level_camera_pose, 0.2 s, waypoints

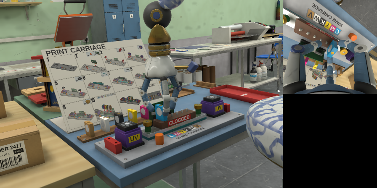R 43 231 745, 0 100 0, -80 0 -59, 52, tips 0 -33 146, 30 17 146, -30 17 146. Base. Camera 304, -2 24 97, 100 8 0
R511558436500600500420500441052t500500500i500500500m500500500 B500500500

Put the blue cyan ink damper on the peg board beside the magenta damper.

R511558436500600500420500440044t500504500i496498500m504498500 B501500501
